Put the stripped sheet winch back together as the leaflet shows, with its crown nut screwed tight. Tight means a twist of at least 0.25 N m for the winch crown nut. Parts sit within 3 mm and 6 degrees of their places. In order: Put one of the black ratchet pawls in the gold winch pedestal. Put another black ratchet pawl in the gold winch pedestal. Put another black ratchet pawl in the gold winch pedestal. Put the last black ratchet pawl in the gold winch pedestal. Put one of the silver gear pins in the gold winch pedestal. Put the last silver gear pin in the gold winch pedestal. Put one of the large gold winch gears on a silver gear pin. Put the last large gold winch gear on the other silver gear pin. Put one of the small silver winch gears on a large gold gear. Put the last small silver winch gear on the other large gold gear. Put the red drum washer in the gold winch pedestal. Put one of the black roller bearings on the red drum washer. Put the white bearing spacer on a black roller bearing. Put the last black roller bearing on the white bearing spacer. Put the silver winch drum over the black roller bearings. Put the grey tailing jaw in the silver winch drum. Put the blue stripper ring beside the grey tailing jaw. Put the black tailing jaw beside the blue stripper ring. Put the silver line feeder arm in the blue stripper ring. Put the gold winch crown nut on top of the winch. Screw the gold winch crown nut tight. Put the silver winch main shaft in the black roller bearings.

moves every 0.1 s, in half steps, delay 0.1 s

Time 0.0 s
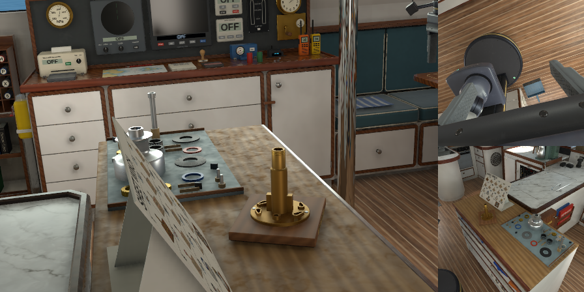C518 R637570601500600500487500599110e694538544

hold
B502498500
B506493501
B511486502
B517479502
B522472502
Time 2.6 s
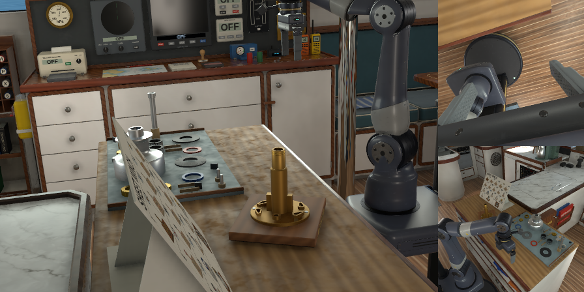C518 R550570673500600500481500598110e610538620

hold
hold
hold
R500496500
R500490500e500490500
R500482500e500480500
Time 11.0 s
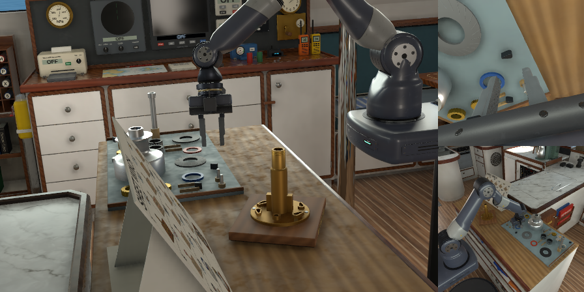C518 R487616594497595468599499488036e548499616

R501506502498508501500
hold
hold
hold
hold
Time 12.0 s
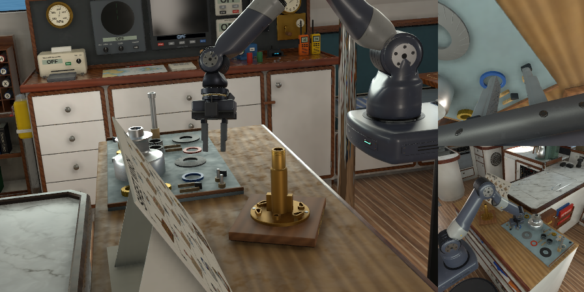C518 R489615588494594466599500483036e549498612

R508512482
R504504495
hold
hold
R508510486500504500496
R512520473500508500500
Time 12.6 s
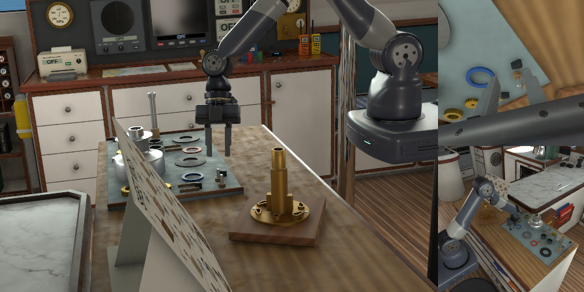C518 R491618583495594466599500484032e549499610

R512526475
R505530488
R503528496
R503522501
R503510501
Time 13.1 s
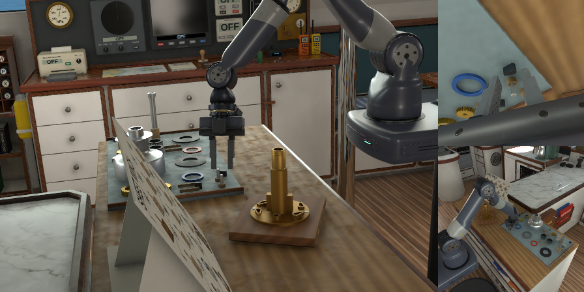C518 R492626580494594466598500482032e545502608

R501502502
hold
R501498502500500500493
hold
R503498501500500500493
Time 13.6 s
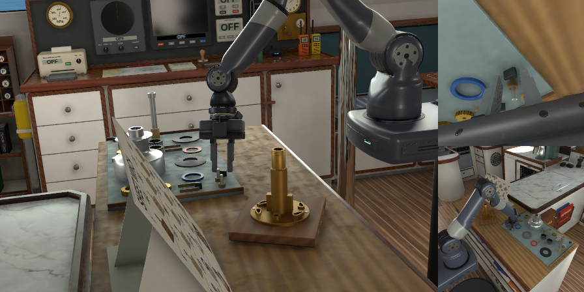C518 R492627580494594466598500482021e545503608

R503500501500500500493
R501500502500500500493
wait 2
R501500502501500502493
R501500502501500502504
hold
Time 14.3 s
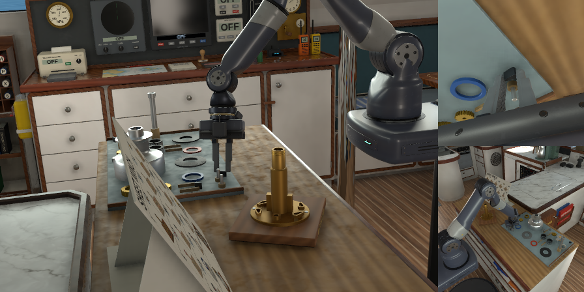C518 R493626580494594466598500482019e545503608

hold
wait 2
R508468493
R517436481499496498500
R539426458502486495500
R558430434502476492500
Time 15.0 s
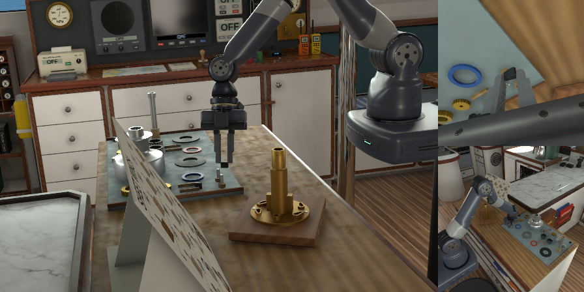C518 R497616575497594467599499487019e552496606

R567442418501468490500
R566456412501466490500
R559468404503466489500
R552480399503466489500
R541498391504466491500
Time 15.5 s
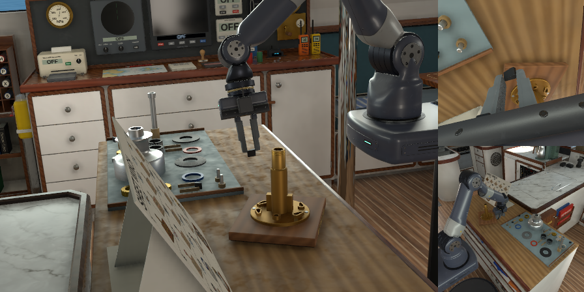C518 R513605549515595472598489518019e561492593

R528514401505470493500
R516512437502480495500
hold
R501498502
hold
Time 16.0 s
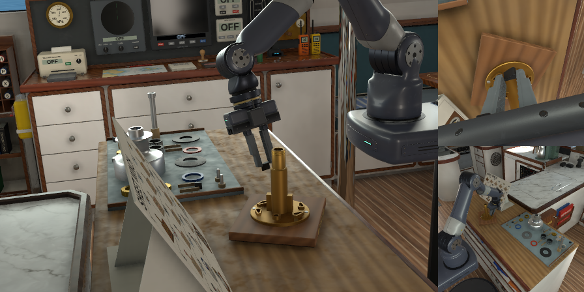C518 R517607535523594477594485532019e559498584

R501500497
R496506480502496499500
R493516458502490499500
R492528447502484499500
R491536446501482497500
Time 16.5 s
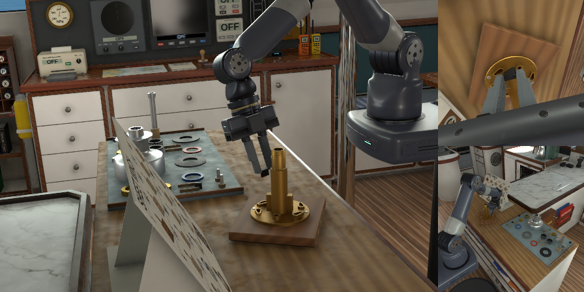C518 R516611526525595480591484538019e556504578

R494540464501488497500
R498540483500494500500
R500522496
R503506501500500500500
hold
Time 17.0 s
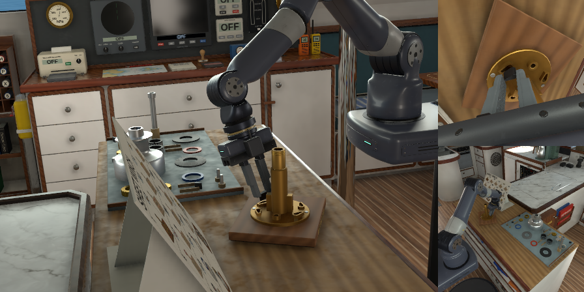C518 R515619521528594482588483544019e552512573

hold
R502502504497504499500
R502506504497508499500
R499506503
R499506503498502501500
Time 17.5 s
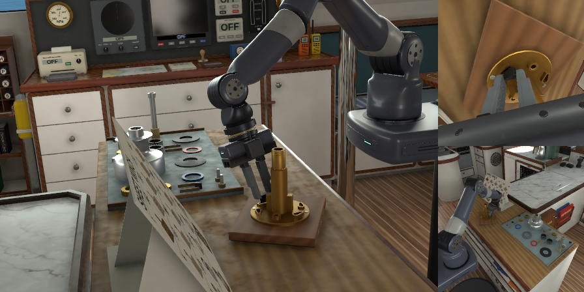C518 R515620521528594480590482541019e552512573

R498504501
R498500501
R496500497
R496500497
R501500502493500508500
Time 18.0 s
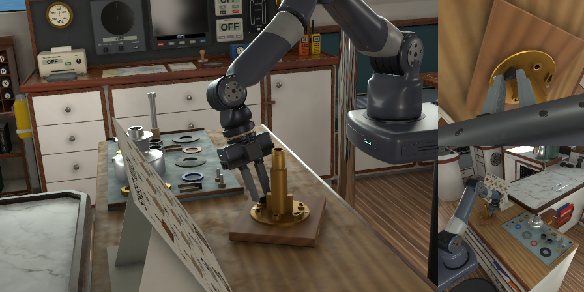C518 R514621520527594479590483541019e551513573

R502502504484500516500
R502502504480500518500
R503502505484500516500
R502502504
R502502504496500502500
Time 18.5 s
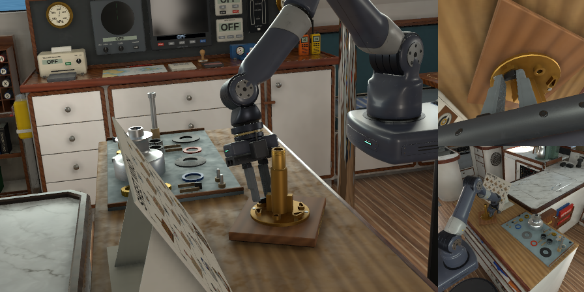C518 R514622521515593467591500542019e554507576

hold
hold
R504502503501500502511
hold
R501500502
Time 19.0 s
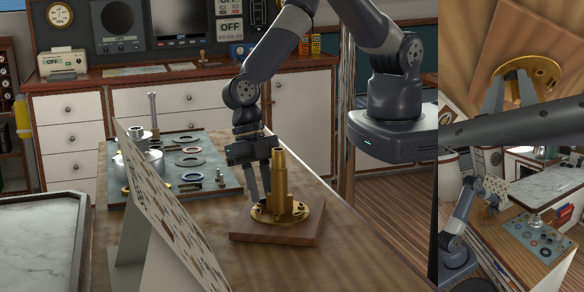C518 R514622521514593467591501541030e554507576

hold
hold
hold
R493468513499490498500
R482440526499474498500
R471446539499450498500
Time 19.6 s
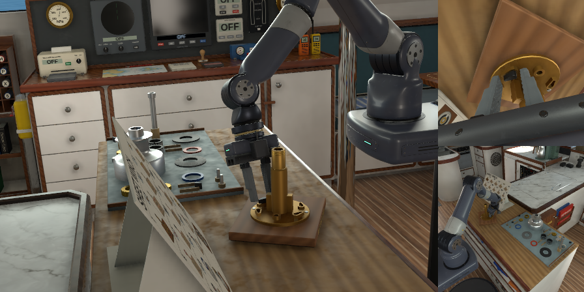C518 R513618522517593467588501547030e554505579

R464466547499426498503
R461480553499416498500
R461486553499414498500
R459490554499414498500
R459494554499416498500
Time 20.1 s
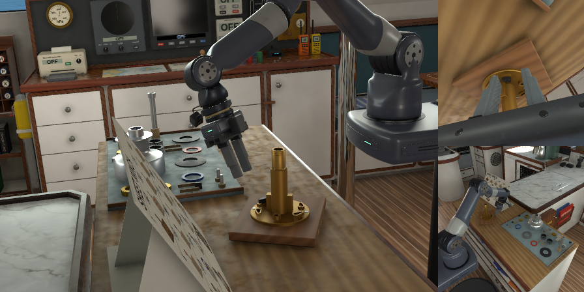C518 R501610537536593489528500596033e545515580

R457496555500416496500
R457496555501416497503
R454500557501414497500
R454502557501414497500
R453508555502414499500
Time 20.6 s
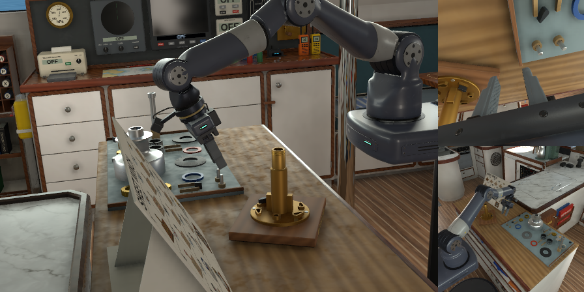C518 R488610552535591520450501586036e538529579

R452514554502418499500
R457532546502436499500
R466544534501458502500
R481532519501480502500
hold
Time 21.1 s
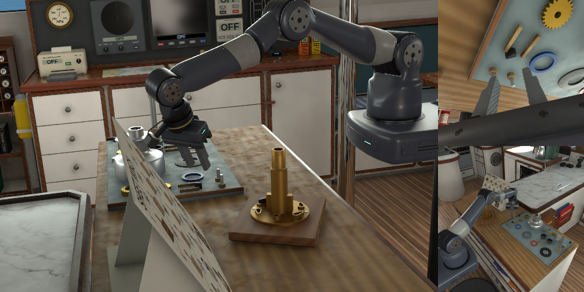C518 R478618562522591536414500551036e536535578

hold
hold
hold
R504520503500496500496
R506542503
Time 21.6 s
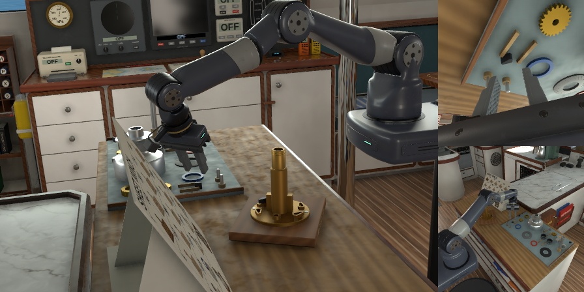C518 R478621562521591536413500550032e536535578

R506542503500498500500
R503528501
R501512502
R501502502
hold
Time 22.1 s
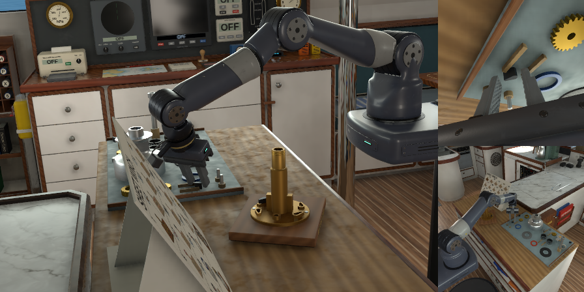C518 R479627562521591537413500549032e535539577

R501498502498500501493
hold
R502498504500500500500
R504498503500500500493
hold
R501498502500500500493
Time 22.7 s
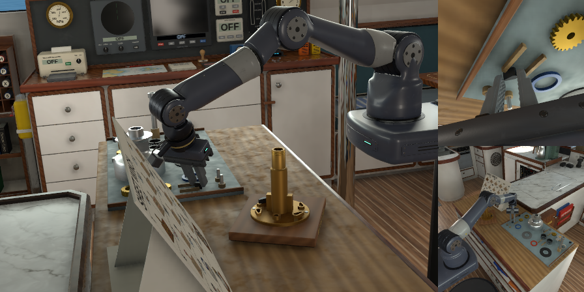C518 R479627562520591536413500549019e535538578

hold
hold
hold
hold
R516466496500498500500
R534434491500494500500
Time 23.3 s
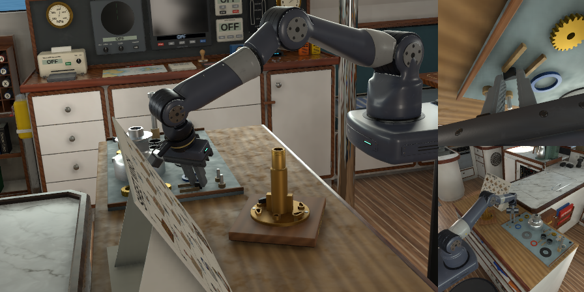C518 R481622562520591536412500548018e536535578

R564424479500484504500
R590434469500474504500
R604440461501466506500
R604446457501460506500
R604452452501458506500
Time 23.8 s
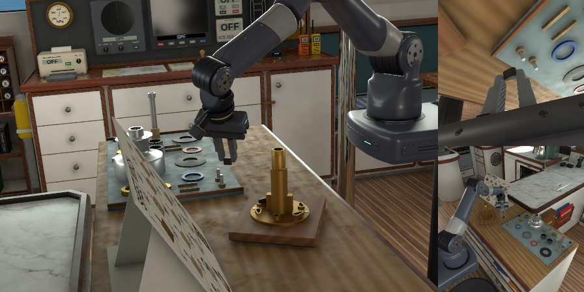C518 R503607553505591540403494524018e556507574

R605458450498460505500
R604464444498460505500
R601468438498458505500
R596480429497460506500
R586494419497460506500
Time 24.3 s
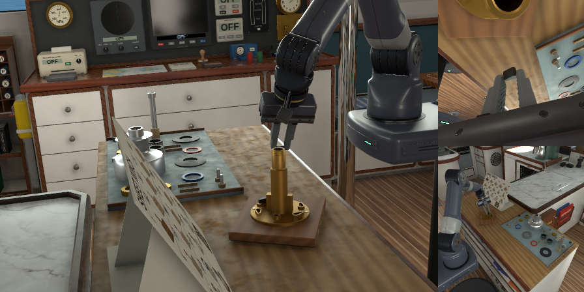C518 R531598536483591537402488485018e579493570

R562518405497458506500
R529544398494460506500
R487564409495466503500
R457574425495472503500
R453568451495482503500
